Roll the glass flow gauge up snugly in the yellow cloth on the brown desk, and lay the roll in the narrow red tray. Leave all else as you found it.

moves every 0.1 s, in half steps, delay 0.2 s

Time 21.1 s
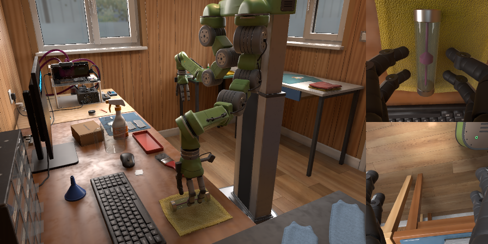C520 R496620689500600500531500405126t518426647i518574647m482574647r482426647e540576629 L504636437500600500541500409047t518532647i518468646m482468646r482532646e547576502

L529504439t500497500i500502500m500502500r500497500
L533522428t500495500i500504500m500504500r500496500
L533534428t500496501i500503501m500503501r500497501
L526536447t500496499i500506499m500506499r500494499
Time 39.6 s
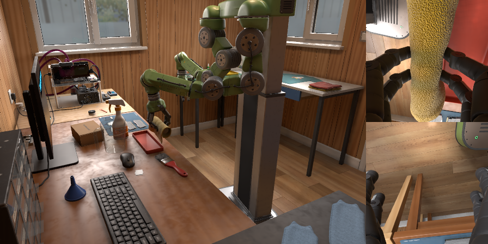C520 R495620689500600500531500405126t518426647i518574647m482574647r482426647e540577629 L468625567515599506412516456035t519526647i518475647m482473647r482524647e534571545

hold
hold
hold
L498510511500500502500
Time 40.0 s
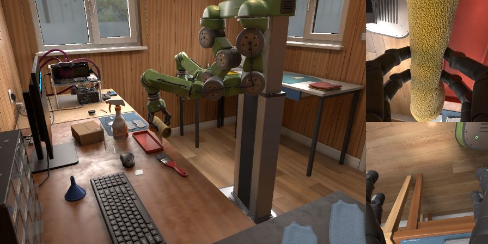C520 R495620689500600500531500405126t518426647i518574647m482574647r482426647e540577629 L468625567515599507412516456035t519526647i518475647m482473647r482524647e534571545

L492522524
L491528530
L488528526502500502500
L483528511
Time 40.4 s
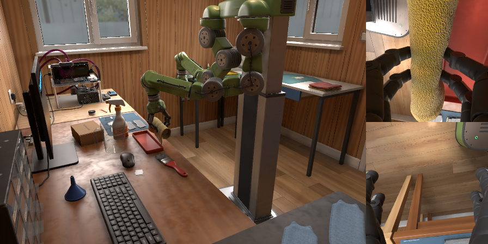C520 R495620689500600500531500405126t518426647i518574647m482574647r482426647e540577629 L467628570514599507412516456035t519526647i518475647m482473647r482524647e533573546

L477526494
L469520483501500504500
L464512479499500504500
L464510479
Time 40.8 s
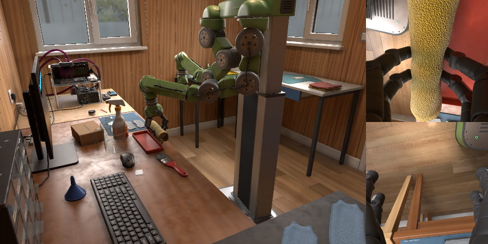C520 R495620689500600500531500405126t518426647i518574647m482574647r482426647e540577629 L463634572514599507412516456035t519526647i518475647m482473647r482524647e529575547

L467512483
L473516484
L477514485
L484514488
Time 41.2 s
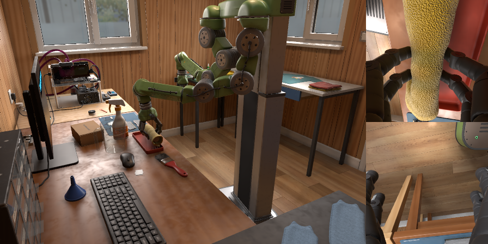C520 R495620689500600500531500405126t518426647i518574647m482574647r482426647e540577629 L455638569513599507411515456035t519526647i518475647m482473647r482524647e523574547

L489510492t500483494
Lt500489496i500516495m500517495r500486495
Lt500500499i500502499m500504499r500499499
L502496500t500507500i500493500m500494500r500509500
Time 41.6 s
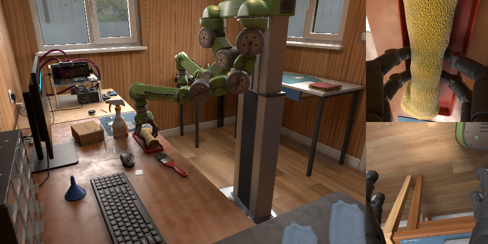C520 R495620689500600500531500405126t518426647i518574647m482574647r482426647e540577629 L451641566513599507411514456035t519526647i518475647m482473647r482524647e519574547

Lt500507500i500491500m500492500r500510500
Lt500506500i500491500m500492500r500509500
Li500495500m500496500r500505500
Lt500501500i500499500r500501500
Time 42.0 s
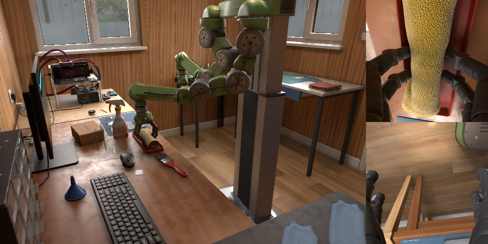C520 R495620689500600500531500405126t518426647i518574647m482574647r482426647e540577629 L451641566512599507411514456046t519532647i518470647m482469647r482531647e519574547

hold
Lt500499500m500500499
L504500497
hold
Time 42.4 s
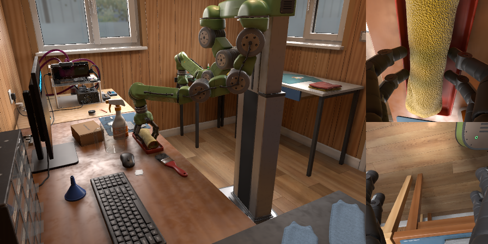C520 R495620689500600500531500405126t518426647i518574647m482574647r482426647e540577629 L451641566512599507411514456053t519535647i518466647m482466647r482535647e519574547

hold
hold
L502494498t500506500i500494500m500494501r500505500
L502490498
L502484498498500502500r500505500
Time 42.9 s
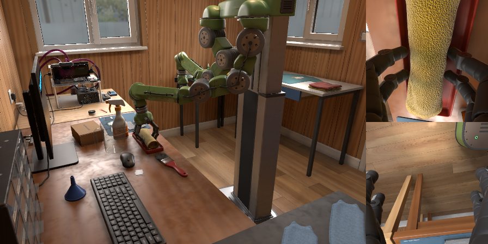C520 R495620689500600500531500405126t518426647i518574647m482574647r482426647e540577629 L451641566512599507411514456052t519534647i518466647m482466646r482535647e519574546

L500476498499500504500m500498500
L500460498497500507500
L498442498497500509500
L500424498496500511500
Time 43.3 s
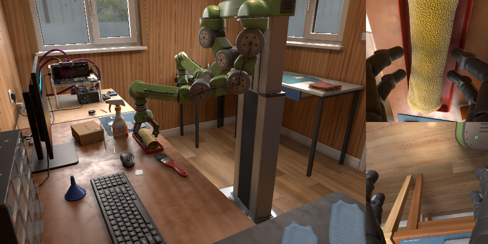C520 R495620689500600500531500405126t518426647i518574647m482574647r482426647e540577629 L451638566511599506411512456063t519540647i518461647m482460647r482539647e520574546

L502414498494500511500
L504416499495500507500
L504426499497500505500
L502444498497500505500
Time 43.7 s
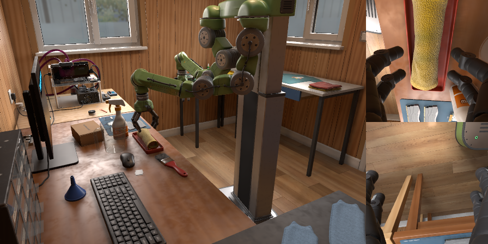C520 R495620689500600500531500405126t518426647i518574647m482574647r482426647e540577629 L450623565503600503411504456063t519540647i518460647m482460647r482540647e523570547

L502460498
L504478499
hold
hold
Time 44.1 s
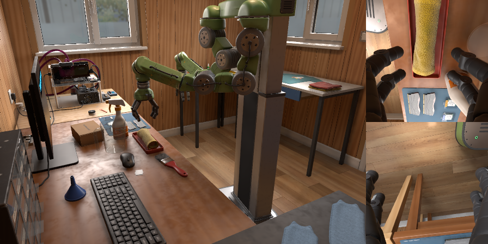C520 R495620689500600500531500405126t518426647i518574647m482574647r482426647e540577629 L450611565500600501410500455063t519540647i518460647m482460647r482540647e524565547

hold
L502498498
hold
hold
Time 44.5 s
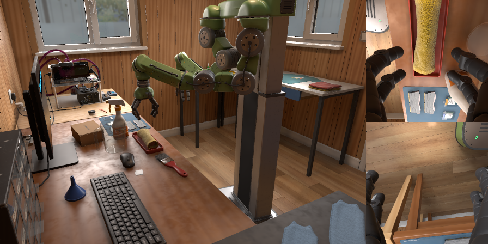C520 R495620689500600500531500405126t518426647i518574647m482574647r482426647e540577629 L450610565500600501410500455063t519540647i518460646m482460647r482540647e524564547

hold
hold
hold
hold
